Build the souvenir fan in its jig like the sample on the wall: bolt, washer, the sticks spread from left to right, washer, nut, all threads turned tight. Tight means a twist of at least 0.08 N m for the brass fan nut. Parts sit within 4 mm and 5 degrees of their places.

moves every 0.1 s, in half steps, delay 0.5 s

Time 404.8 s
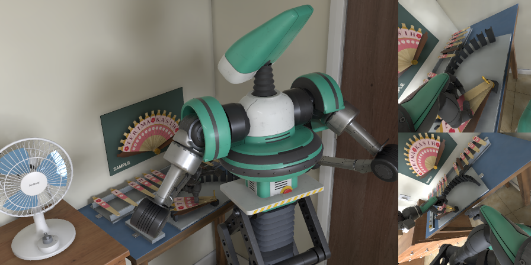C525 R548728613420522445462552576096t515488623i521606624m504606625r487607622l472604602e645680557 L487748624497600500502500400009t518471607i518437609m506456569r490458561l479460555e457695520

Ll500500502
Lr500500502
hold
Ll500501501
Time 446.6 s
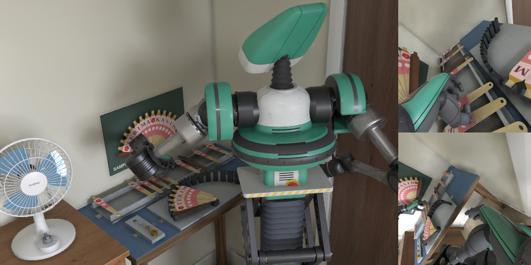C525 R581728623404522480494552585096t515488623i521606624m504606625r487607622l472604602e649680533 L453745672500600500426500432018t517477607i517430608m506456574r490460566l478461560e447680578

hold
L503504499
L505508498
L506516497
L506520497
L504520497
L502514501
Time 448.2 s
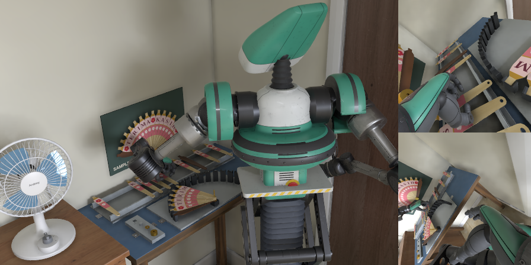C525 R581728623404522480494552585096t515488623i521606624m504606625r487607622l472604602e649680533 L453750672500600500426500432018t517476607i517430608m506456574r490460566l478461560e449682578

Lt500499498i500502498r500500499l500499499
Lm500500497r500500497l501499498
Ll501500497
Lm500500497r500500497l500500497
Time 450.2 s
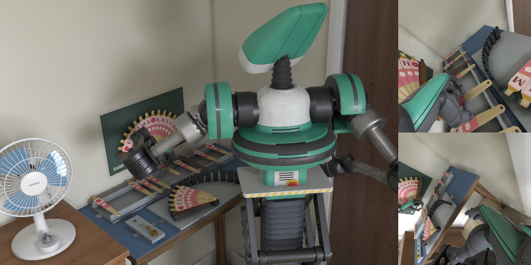C525 R581728623404522480494552585096t515488623i521606624m504606625r487607622l472604602e649680533 L459735667500600500427500431010t518472606i518438608m507456569r490459561l478460555e445675570

L584504432498494499500
L576506439499496497500
L563508450
L543510466500498500500
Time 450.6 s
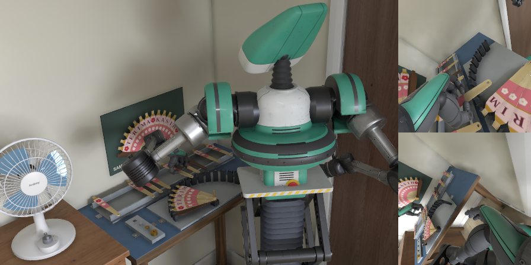C525 R581728622404522480494552585096t515488623i521606624m504606625r487607622l472604602e649680533 L475734653499600501430500429010t518472606i518438608m507456569r490459561l478460555e449675555

L524510481
L511508492
L504504497498500499500
Lt499500500i501503498r500500499
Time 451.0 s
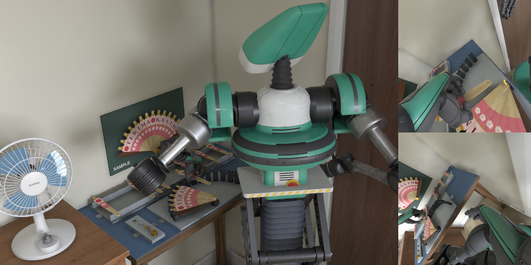C525 R582728622404522480494552585096t515488623i521606624m504606625r487607622l472604602e649680533 L491735640500600501432501427010t518472606i518438608m507456569r490459561l478460555e455674543

hold
hold
hold
hold
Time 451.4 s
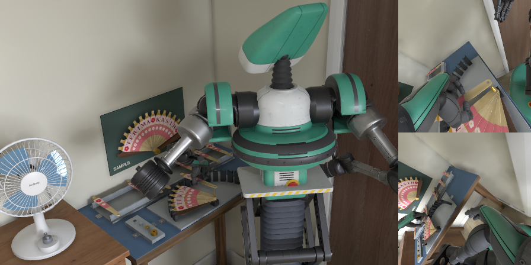C525 R581728623404522480494552585096t515488623i521606624m504606625r487607622l472604602e649680533 L494737638500600500433500426010t518472606i518438608m507456569r490459561l478460555e457675541

hold
L496504498503498504500
L496506495506496506500
L496508495507496508500
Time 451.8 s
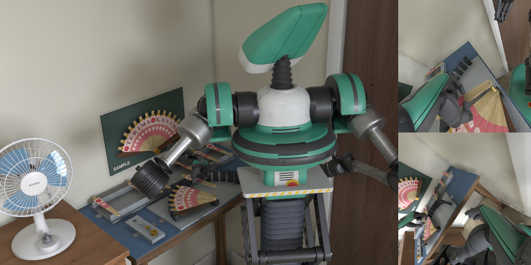C525 R581728622404522480494552585096t515488623i521606624m504606625r487607622l472604602e649680533 L494737638500600500433500426010t517473607i518439607m507456569r490459560l478460555e457675541

L496510495507496508500
L497514496503496506500
L499514497
L500510500
L500506500
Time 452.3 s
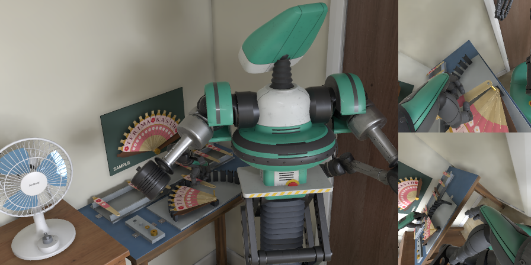C525 R581728623404522480494552585096t515488623i521606624m504606625r487607622l472604602e649680533 L493738637498600503434500425010t517473607i518439607m507456569r490459560l478460555e459675538

L500504500
hold
hold
hold
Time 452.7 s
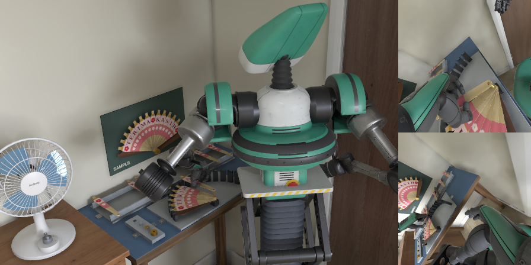C525 R581728623404522480494552585096t515488623i521606624m504606625r487607622l472604602e649680533 L492740637494600505436500424010t517473607i518439607m507456569r490459560l478460555e460675537

L500494500t501498499i500502500
L500490500
L500488500
L500488500
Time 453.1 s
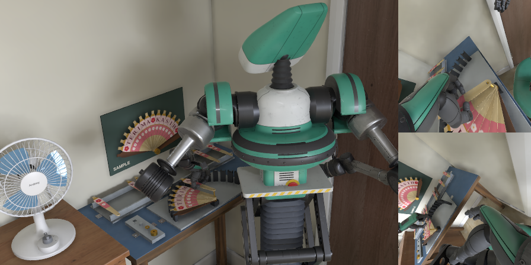C525 R581728622404522480494552585096t515488623i521606624m504606625r487607622l472604602e649680533 L492741637494600505435500424010t517473607i518439607m507456569r490459560l478460555e460675537

hold
hold
hold
hold
hold
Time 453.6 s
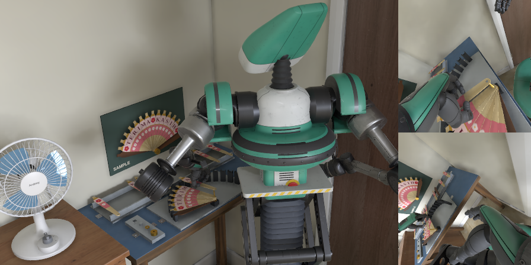C525 R581728622404522480494552585096t515488623i521606624m504606625r487607622l472604602e649680533 L492738637494600505435500424010t518472606i518438608m507456569r490459560l478460555e460675537

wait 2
L500502500504506502500
L500504500504510505500
L500508500503508504500
L500512500501506503500
L500512500
L500510500
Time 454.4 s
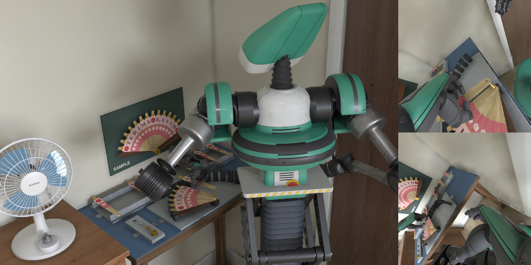C525 R581728623404522480494552585096t515488623i521606624m504606625r487607622l472604602e649680533 L492738637494600505435500424010t518472606i518438608m507456569r490459560l478460555e460674537

hold
hold
Lt499500499
hold
